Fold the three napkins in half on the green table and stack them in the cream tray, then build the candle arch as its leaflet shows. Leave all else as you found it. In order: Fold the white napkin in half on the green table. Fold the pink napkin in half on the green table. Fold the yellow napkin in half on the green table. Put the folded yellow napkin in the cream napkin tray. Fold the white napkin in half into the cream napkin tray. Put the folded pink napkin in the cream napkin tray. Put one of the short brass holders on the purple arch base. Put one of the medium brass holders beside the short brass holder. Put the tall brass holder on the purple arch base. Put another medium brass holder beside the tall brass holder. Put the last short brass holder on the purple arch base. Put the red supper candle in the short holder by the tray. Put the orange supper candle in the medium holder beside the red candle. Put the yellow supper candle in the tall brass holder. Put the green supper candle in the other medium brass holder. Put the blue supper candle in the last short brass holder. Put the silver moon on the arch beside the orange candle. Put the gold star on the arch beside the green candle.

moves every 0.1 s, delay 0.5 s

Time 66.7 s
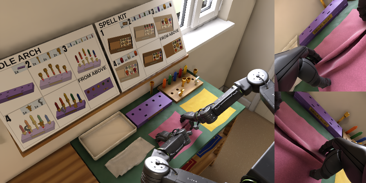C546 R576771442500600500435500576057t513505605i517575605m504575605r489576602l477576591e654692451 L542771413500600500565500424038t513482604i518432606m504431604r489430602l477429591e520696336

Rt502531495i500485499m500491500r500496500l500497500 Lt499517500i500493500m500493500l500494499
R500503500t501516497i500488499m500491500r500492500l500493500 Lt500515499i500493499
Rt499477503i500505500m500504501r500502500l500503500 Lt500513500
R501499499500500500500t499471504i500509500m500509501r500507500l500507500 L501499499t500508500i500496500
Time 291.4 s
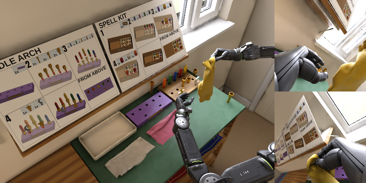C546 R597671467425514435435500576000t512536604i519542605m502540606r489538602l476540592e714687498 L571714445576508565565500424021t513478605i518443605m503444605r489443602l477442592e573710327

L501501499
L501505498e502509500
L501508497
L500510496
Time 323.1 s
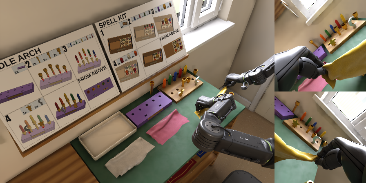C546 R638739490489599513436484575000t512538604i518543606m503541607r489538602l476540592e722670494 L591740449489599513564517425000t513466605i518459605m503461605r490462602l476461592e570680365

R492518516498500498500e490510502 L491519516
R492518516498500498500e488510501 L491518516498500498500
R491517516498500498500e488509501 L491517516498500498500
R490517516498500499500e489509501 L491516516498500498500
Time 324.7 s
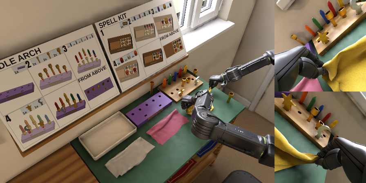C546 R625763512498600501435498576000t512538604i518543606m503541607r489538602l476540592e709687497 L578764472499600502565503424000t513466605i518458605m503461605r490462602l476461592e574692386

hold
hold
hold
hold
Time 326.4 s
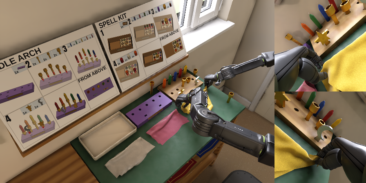C546 R620766517500600500435500576000t512538604i518543606m503541607r489538602l476540592e705690496 L574767477500600500565500424017t513475604i518446605m503446605r490447602l476446592e576694390

L501498499t500502500i500498500m500498500r500498500l500497500
L501493499t500502500i500498500m500498500r500498500
L501487499t500503500i500497500m500498500r500497500l500497500
L502482497t500504500i500497500m500497500r500497500l501497500
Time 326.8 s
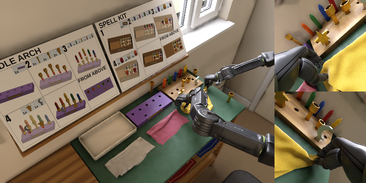C546 R620766517500600500435500576000t512538604i518543606m503541607r489538602l476540592e705690496 L574767477500600500565500424024t513479604i518443605m503442605r490442602l476441592e576694390

L504481495e499487496
L506481493t500503500i500497500m500497500r500497500l500497500
L509481491
L512481490t500503500i500497500m500497500r500496500l500497500
L514481488r500498500
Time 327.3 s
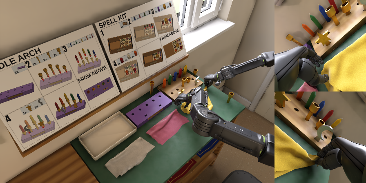C546 R620766517500600500435500576000t512538604i518543606m503541607r489538602l476540592e705690496 L574766477500600500565500424029t513481604i518440605m503440605r490439602l476437592e576693390

L516484486t500504500i500496500m500496500r500496500l500497500
L518485485t500502500i500498500m500498500r500498500
L520488484t500504500i500497500m500497500r500497500l500497500
L522491483t500502500e499491494
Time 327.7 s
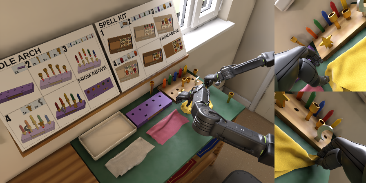C546 R621766517500600500435500576000t512538604i518543606m503541607r489538602l476540592e705690496 L576760475500600500565500424036t512485604i518436605m503436605r489436602l477434592e575689387

L523494483t500503500i500497500m500497500r500497500l500497500
L524496483
L524498483t500503500i500497500m500497500r500497500l500498500
L523498483
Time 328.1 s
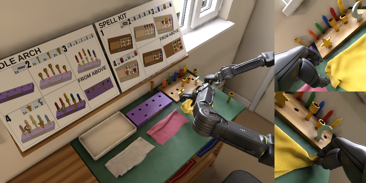C546 R620766517500600500435500576000t512538604i518543606m503541607r489538602l476540592e705690496 L581754471500600500565500424043t512488604i518433605m503433605r489432602l477430592e574685384

L522499484t500503500i500497500m500497500r500497500l500498499
L521499485
L520499486t501503500i500498500m500498500r500498500l500498499e501496501
L519498486i500498500m500498500r500498500
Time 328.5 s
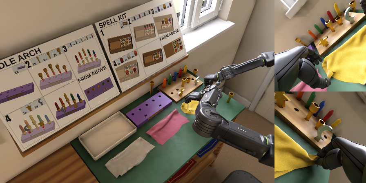C546 R621766517500600500435500576000t512538604i518543606m503541607r489538602l476540592e705690496 L589751465499600500565501424050t512492604i518430605m503429605r489429602l476426592e574683382

L518498487t500502500l500496499
L516499488
L511499491
hold
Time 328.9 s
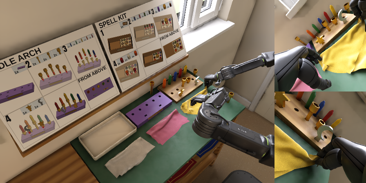C546 R620766517500600500435500576000t512538604i518543606m503541607r489538602l476540592e705690496 L596751460500600500565500424056t512494604i518426605m503426605r489426602l477427592e574682381

hold
hold
hold
L506502505500498500500t500497500r500502500l500502501e506494511
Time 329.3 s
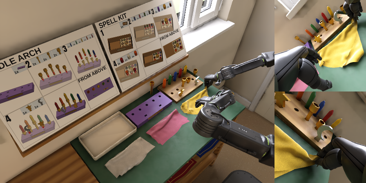C546 R621766517500600500435500576000t512538604i518543606m503541607r489538602l476540592e705690496 L601751456500600500565500424059t513496604i518425605m503425605r489424602l477424591e574681381

L511504510500496500500t500490500i500504500m500502500r500504500l500504501e512491522
L515506516500494500500t500497500i500502500r500501500l500502501e516493530
L517507518500493500500t500496500i500504500m500505500r500505500l500504500e519493533
L519509520500493500500t500499500i500504500m500505500e523494536
L520509520500493500500t500494500i500502500m500501500r500505500l500504500e526492536
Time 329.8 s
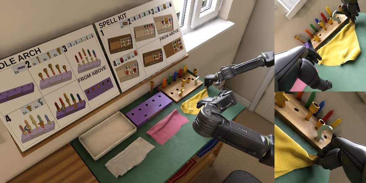C546 R620766517500600500435500576000t512538604i518543606m503541607r489538602l476540592e705690496 L603751456500600500566500424059t512496604i518425605m503425605r489425602l477423591e574681382

L521510521501492500500t501480497i499509499m500504499r500504500l500503500e526498535
L520511520501492500500t500497500i500504500m500505500r500504500l500503500e524504532
L519512519501492500500i500503500
L517513516500493500500t500498500i500504500m500502500r500502500l500502500
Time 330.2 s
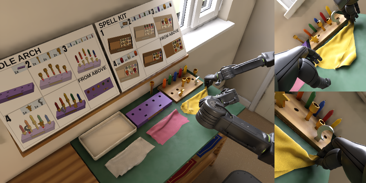C546 R621766517500600500435500576000t512538604i518543606m503541607r489538602l476540592e705690496 L607753461500600500570500429050t513491604i518428605m503428605r489429602l477428592e578679389

L515515514500494500500t500502500i500502500m500502500
L513515511501494500500
L509511507t500504501i500499500
hold
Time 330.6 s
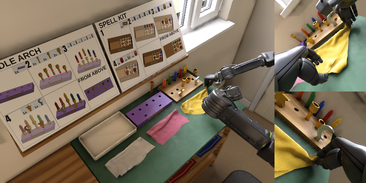C546 R621766517500600500435500576000t512538604i518543606m503541607r489538602l476540592e705690496 L615757469500600500577500436036t513483604i518435605m503434605r489434602l477433592e588678403

hold
hold
hold
hold
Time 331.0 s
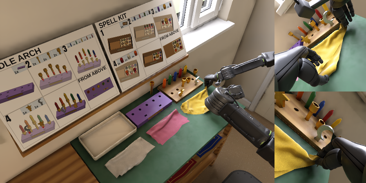C546 R621766517500600500435500576000t512538604i518543606m503541607r489538602l476540592e705690496 L619762473500600500581500441034t513483604i518437605m503436605r489435602l477434592e592682408

Lm500501500r500501500l500501500
L501502499500499500500
L501504500499497500500e505502505
L502506500499496500500e508501507
L502506500500496501500e508501507
L503506500500496501500e508502507
L502506500500496500500e508502507
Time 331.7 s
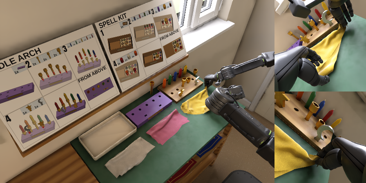C546 R621766517500600500435500576000t512538604i518543606m503541607r489538602l476540592e705690496 L620763474500600500582500442036t513485605i518437605m503437605r489436602l477434592e594683410

L502506500500496500500e507502506
L502506500500496500500e507503506
L501506500500496500500e506503505
L500507500
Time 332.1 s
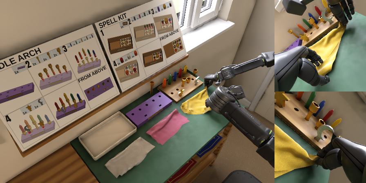C546 R621766517500600500435500576000t512538604i518543606m503541607r489538602l476540592e705690496 L620765474500600500584500446036t513485605i518437605m503437605r489436602l477435592e596684412

L500507499
L500507499
L500506499
L500506499
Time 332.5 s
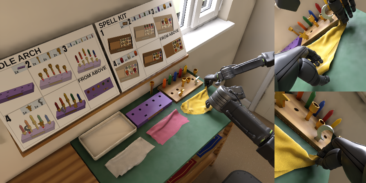C546 R621766517500600500435500576000t512538604i518543606m503541607r489538602l476540592e705690496 L621767474500600499586500450036t513485605i518437605m503437605r489436602l477435592e598684414

L500506499
hold
L500499499
hold
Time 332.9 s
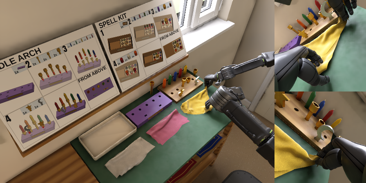C546 R621766517500600500435500576000t512538604i518543606m503541607r489538602l476540592e705690496 L621770475500600499587500451036t513485605i518437605m503437605r489436602l477435592e599685415

Li500501500
Lm500499500
hold
hold
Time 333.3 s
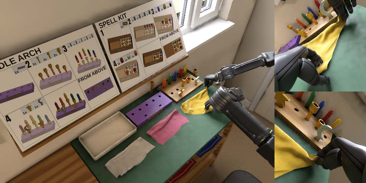C546 R621766517500600500435500576000t512538604i518543606m503541607r489538602l476540592e705690496 L621771475500600499587500451035t513485605i518436605m503437605r489436602l477435592e599686415

hold
Lt500496500i500502500m500503500r500503500l500502500
Lt500494500i500504500m500505500r500506500l500504500
Li500504500
Lt500495500i500504500m500505500r500506500l500504500
L501500498t500495500i500505500m500505500r500506500l500504500
Lt500495500i500504500m500505500r500506500l500505500
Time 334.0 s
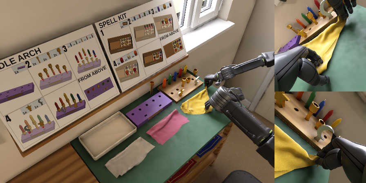C546 R621766517500600500435500576000t512538604i518543606m503541607r489538602l476540592e705690496 L621771475500600499587500451036t513485605i517437605m503436605r489436602l477435592e599686415

Lt500495500i500505500m500505500r500506500l500505500
Lt500494499i500505500m500505500r500506500l500505500
Lt500493499i500505500m500505500r500506500l500506500
L499500499t500494500i500505500m500505500r500506499l500506500
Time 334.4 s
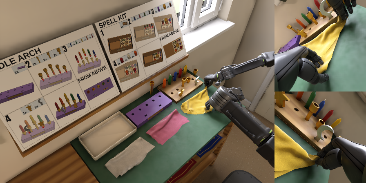C546 R621766517500600500435500576000t512538604i518543606m503541607r489538602l476540592e705690496 L621771475500600499587500451025t513479605i517441605m503442605r489442603l477439592e599686415

Lt500496500i500506500m500505500r500506499l500506500
Lt500496500i500507500m500505500r500506500l500506500
Lt500495500i500508499m500506500r500505500l500506500
Lt500495500i500510498m500506500r500504500l500506500
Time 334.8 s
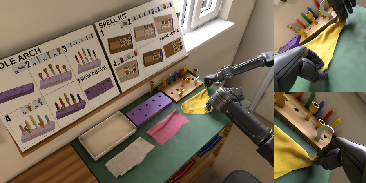C546 R621766517500600500435500576000t512538604i518543606m503541607r489538602l476540592e705690496 L621771474500600499587500451014t513474605i517447605m503448605r489450603l477445592e599686415

Lt500495500i500503499m500506500l501506499
Lt500493499m500506499
Lt501481493i499511496m501505497
L501500498t504467482i498520491m501509494
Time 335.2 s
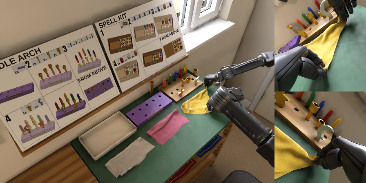C546 R621766517500600500435500576000t512538604i518543606m503541607r489538602l476540592e705690496 L620770475500600499587500451004t513468605i518450607m503453606r489458602l476453592e599686415

Lt507457470i497527486m502512492
L501500499
Lt508473479i497520488m502507496
L500500499t507479484
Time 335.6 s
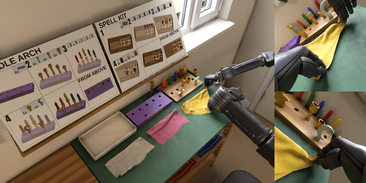C546 R621766517500600500435500576000t512538604i518543606m503541607r489538602l476540592e705690496 L621770475500600499587500451000t513466606i518455606m503458606r489461602l477460591e599686415

Lt507480484
Li498517490
hold
hold
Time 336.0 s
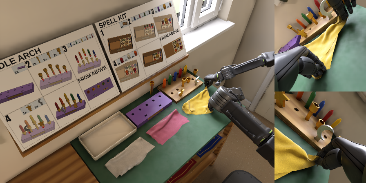C546 R621766517500600500435500576000t512538604i518543606m503541607r489538602l476540592e705690496 L621771474500600499587500451000t511446597i518462604m504466601r489462602l477460591e599686415

hold
Li498518489
hold
hold
Li498517490
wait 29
L498495498501501500500
L497491497501502500500
L495486496501503500500
L494484495501504500500
L493483495501505500500
L493483495500506500500
L492483495500506500500t503505503i499502499m500496502r500496500l500496500
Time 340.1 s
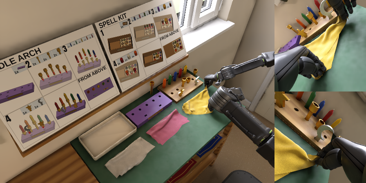C546 R621766517500600500435500576000t512538604i518543606m503541607r489538602l476540592e705690496 L620770474500600500587500450000t511446597i517463604m504466602r489462602l477460591e598685414

L492483495500506500500t502508505i501501499m500495502
L492484495500505500500t501508505i501501498r500497500
L494487495500505500500t500509505i501501498m499494503e494490491
L496491497t499512506i501499499m499494503e497492494
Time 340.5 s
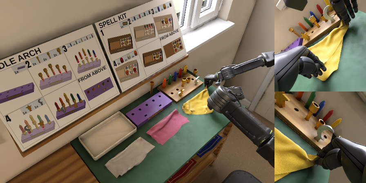C546 R621766517500600500435500576000t512538604i518543606m503541607r489538602l476540592e705690496 L619765473500600501584501446000t511446597i517463604m504466602r489462602l477460591e596683412

L498495498500502500500
Lt498515505i501497500m499494503
Lt498514504
Lt498513504
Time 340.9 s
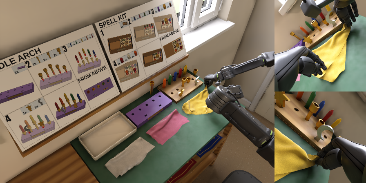C546 R621766517500600500435500576000t512538604i518543606m503541607r489538602l476540592e705690496 L616759472500600501580501440000t512448600i519461603m504464602r489458602l477457591e592678407

Lt497511503i501498500
Lt497508503i501500500m499495502
L500500498t497509503l500499500
L499500496500502500500t497513504i501496501m499492502r500497500l500497501
